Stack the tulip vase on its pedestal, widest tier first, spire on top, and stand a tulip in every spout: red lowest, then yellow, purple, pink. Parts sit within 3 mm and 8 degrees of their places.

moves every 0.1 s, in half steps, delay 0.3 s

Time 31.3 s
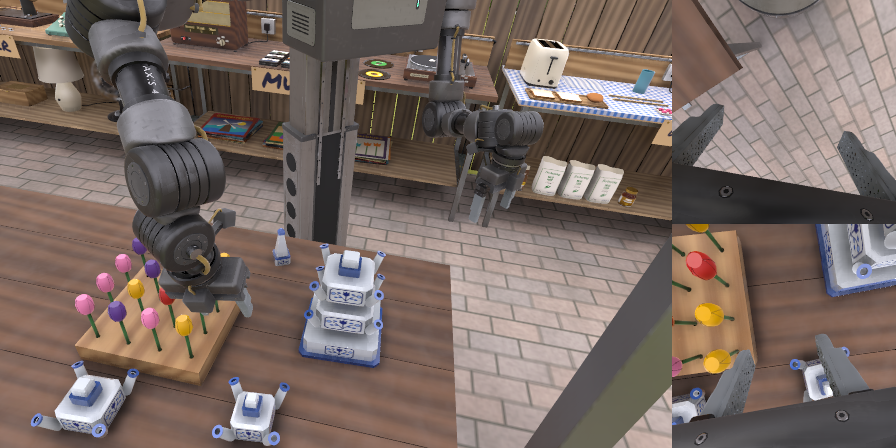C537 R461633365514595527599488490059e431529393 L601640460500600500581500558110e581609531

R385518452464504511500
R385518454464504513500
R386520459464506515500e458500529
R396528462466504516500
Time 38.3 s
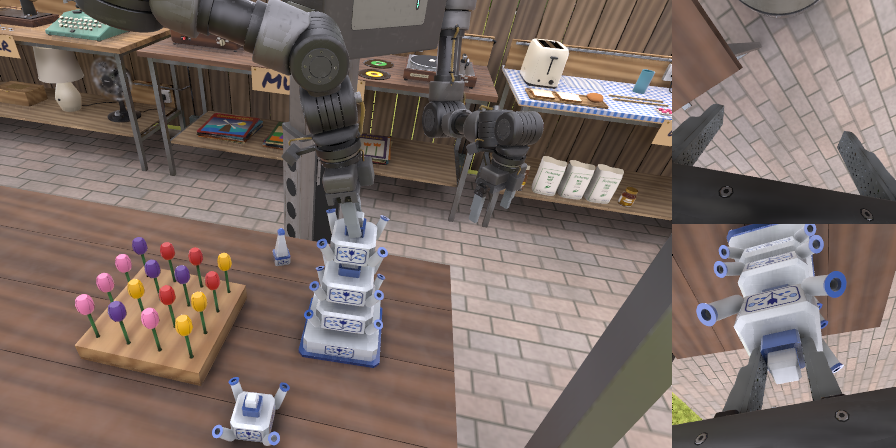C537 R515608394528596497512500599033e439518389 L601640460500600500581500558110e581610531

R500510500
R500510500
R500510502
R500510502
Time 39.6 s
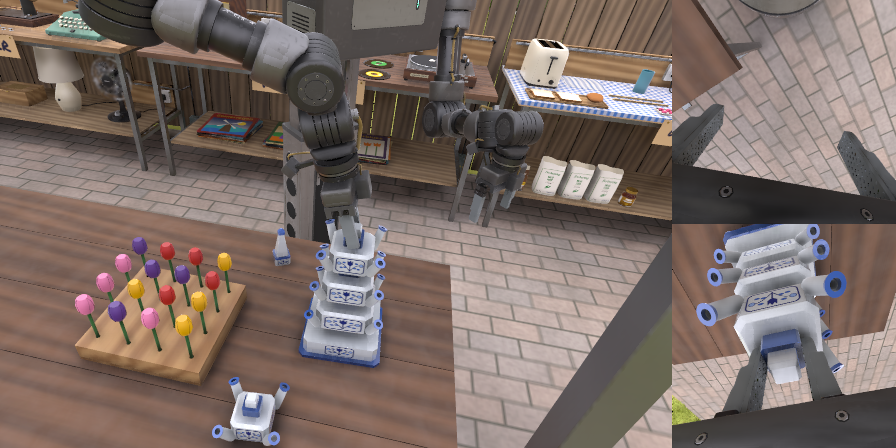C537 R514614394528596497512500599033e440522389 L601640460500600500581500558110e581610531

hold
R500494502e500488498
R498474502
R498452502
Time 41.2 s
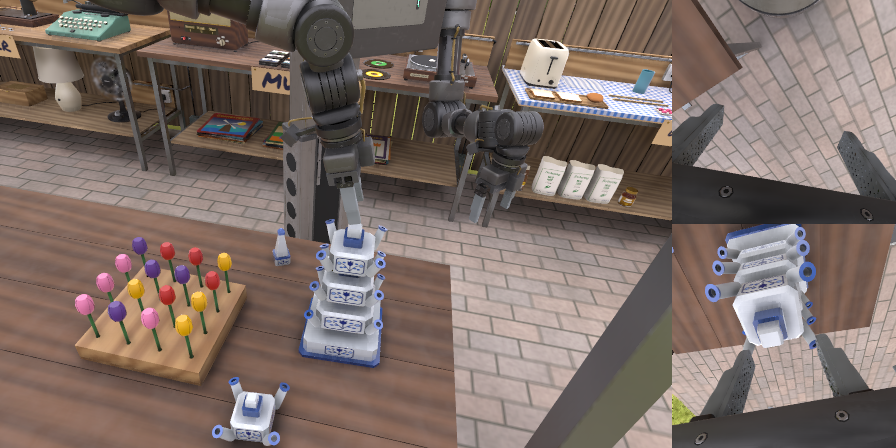C537 R514601398526596497510500599059e439514389 L601640460500600500581500558110e581609531

R500444502e500450500 L500444502e500452498
R500446502e500452500 L500446502e500454498
R500452502e500454500 L500452500e500454498
R500458500e500456500 L500460498e500456500
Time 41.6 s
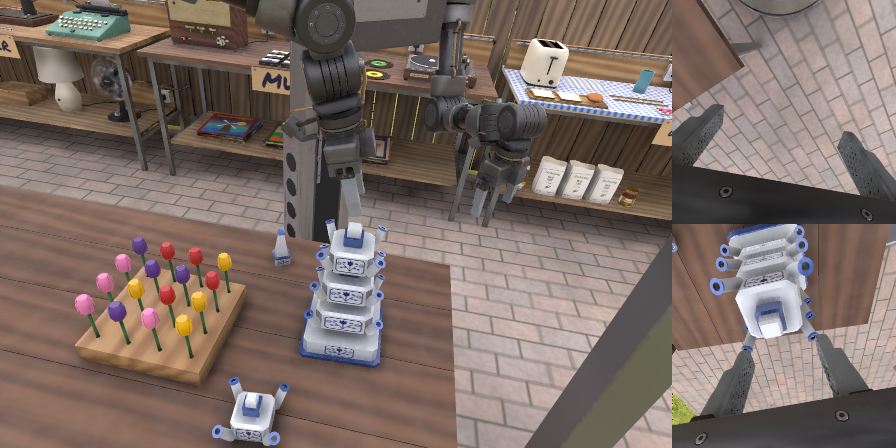C537 R514596398526596497510500599059e439508389 L601634460500600500581500558110e581605531

R500468500e502462498 L500470498e499456504
L500484500
hold
hold
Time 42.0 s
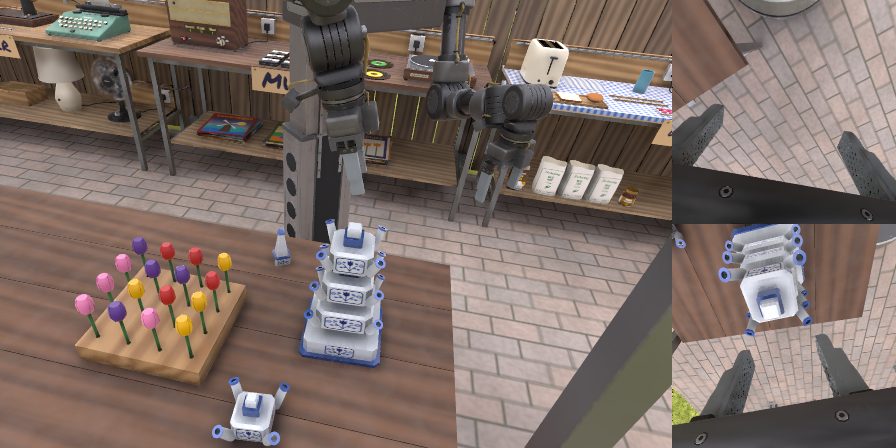C537 R514586398526596497510500599059e439499389 L601624460500600500581500558110e581596531

hold
hold
R498502498500498500495
R489512489496492503500
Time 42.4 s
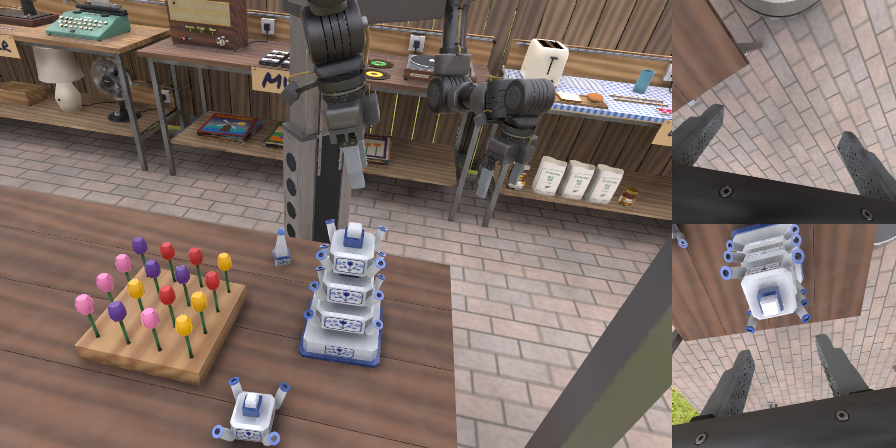C537 R514584398526596497510500599059e439497389 L601623460500600500581500558110e581592531

R479526475491484509500
R471538462486474512500
R466544455484468514500
R462548453482466516500
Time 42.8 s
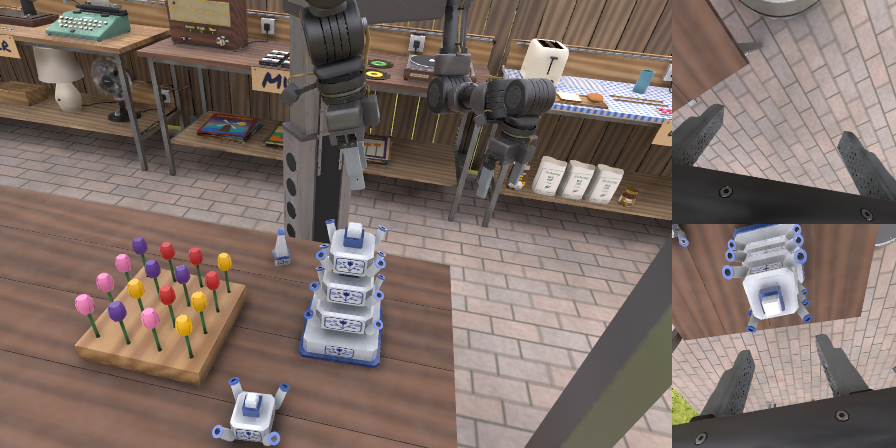C537 R513585397526597497508501600057e439497389 L601623460500600500581500558110e581592531

R462548453480466517500
R462548453480466517500
R462548453480466517500e506516499
R464546453482466518500e506512497
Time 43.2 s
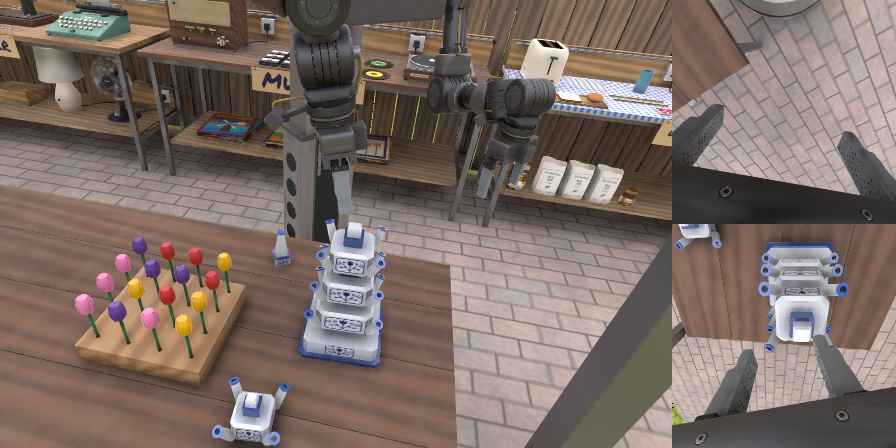C537 R507593389518598491488511599054e439500389 L601623460500600500581500558110e581592531

R466546453482466518500
R466546453480466517500
R466546453480466517500
R468544455480468517500
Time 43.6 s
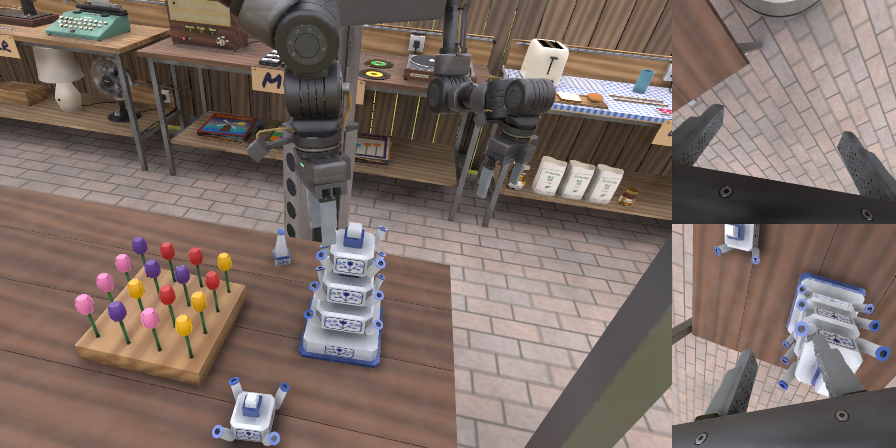C537 R499603380509598482464520591054e440503389 L601623460500600500581500558110e581592531

R470546456480468517500
R470544456479468519500e502530502
R472544456481468520500e499534504
R473542458481468520500e501532504
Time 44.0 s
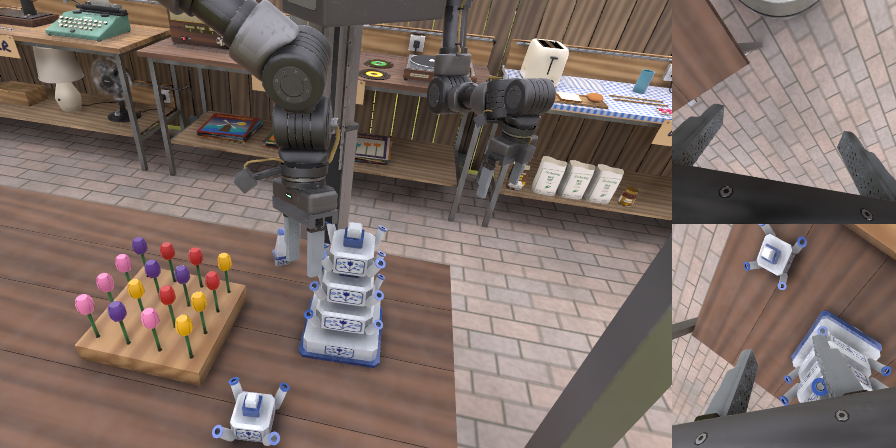C537 R493612370503596471441525577054e441508389 L601622460500600500581500558110e581592531

R473542458479468521500e499538506
R473542458479468521500e499540508
R476542456481470522500e501540508
R478540457481470522500e499540510
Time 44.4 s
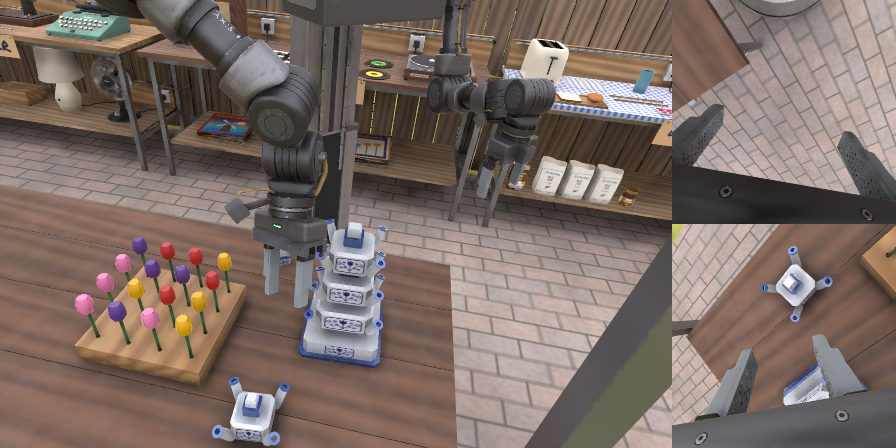C537 R487621362498591459423525558054e442514389 L601623460500600500581500558110e581592531

R478540457479470523500e503538508
R477542459479470523500e503542510
R481542457481470524500e509546511
R483550459481472522500e512550514
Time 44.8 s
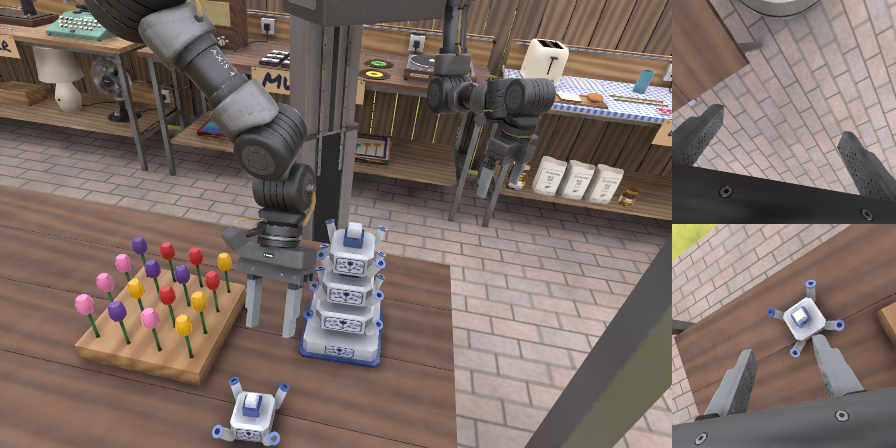C537 R482630353495584446409518538054e442522391 L601622460500600500581500558110e581592531

R485556462483474520500e516558516
R489558474488480515500e518560518
R496550485493490507500e518550517
R501532496496496501500
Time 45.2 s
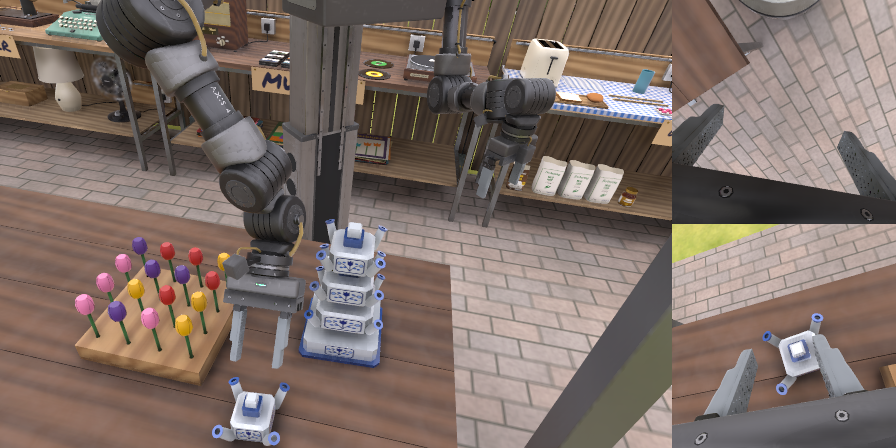C537 R478638345494576435402506517054e444531393 L601622460500600500581500558110e581592531

hold
hold
hold
R500528500
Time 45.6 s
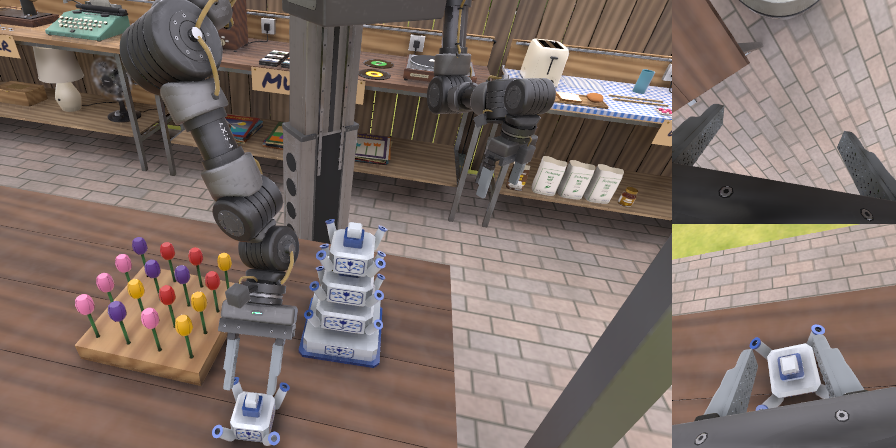C537 R476648341494571430400500508054e447540396 L601623460500600500581500558110e581592531

R500554500
R500566500
R502552500
R500530502
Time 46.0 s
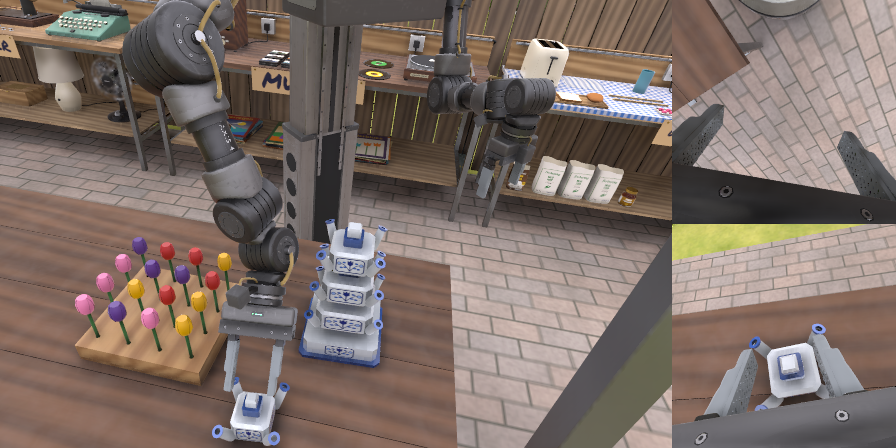C537 R476650341495571430400500508054e448542396 L601622460500600500581500558110e581592531

hold
R500500500
R502500502500500500467
hold
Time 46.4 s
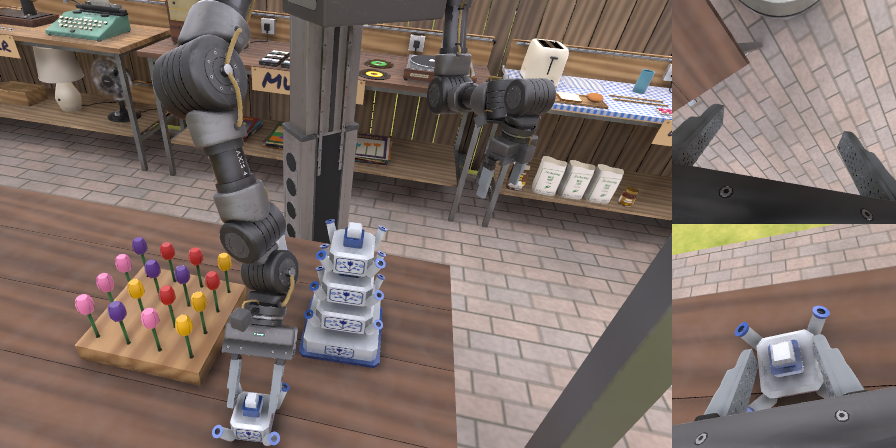C537 R476661341495571430400500508054e454551400 L601623460500600500581500558110e581592531

R500500500
hold
hold
hold
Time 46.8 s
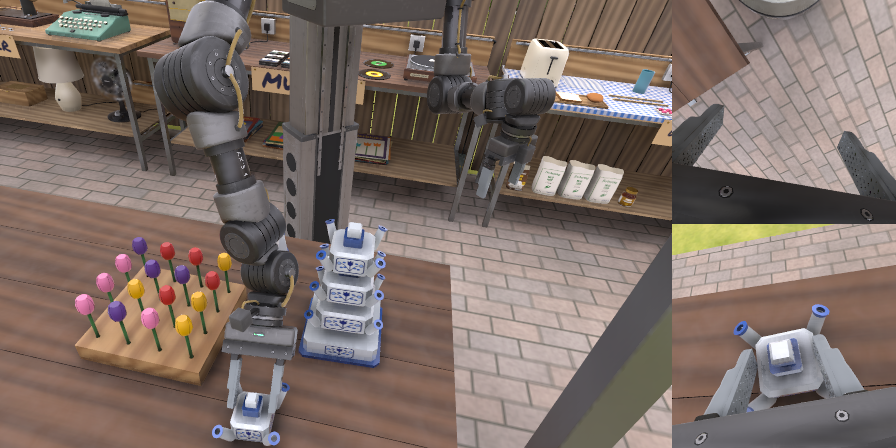C537 R476661341495571430400500508052e454551400 L601622460500600500581500558110e581592531

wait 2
R500496500500500500490
R500478500
R500456500
R502428500500498500500
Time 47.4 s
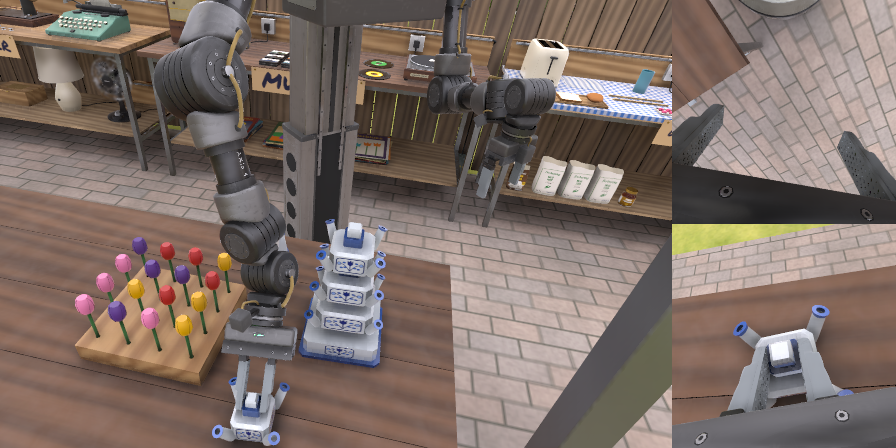C537 R476661341495571430400500508027e454551400 L601623460500600500581500558110e581592531

R504410503502496500500
R507394505502488500500
R515392512502478500500e425418488
R520406517504468499500e423430500
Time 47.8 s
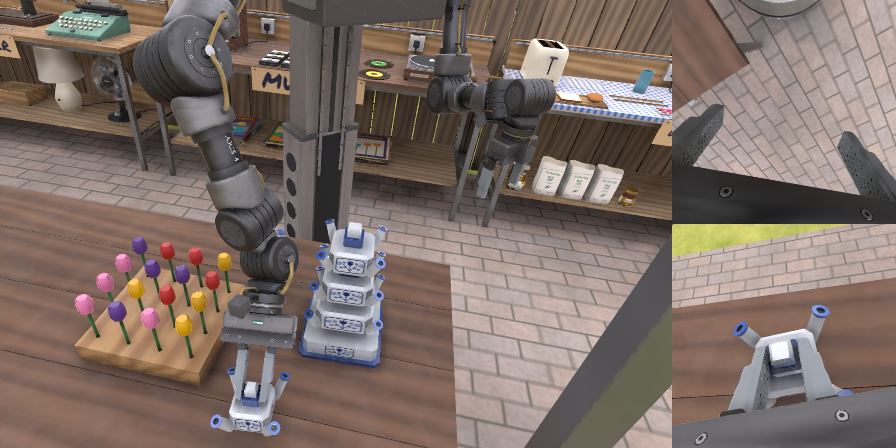C537 R476651341495571430400500507027e449545397 L601623460500600500581500558110e581592531

R526428520504462497500e428450511
R527444522504458497500
R529452526504458499500
R532450531504458499500
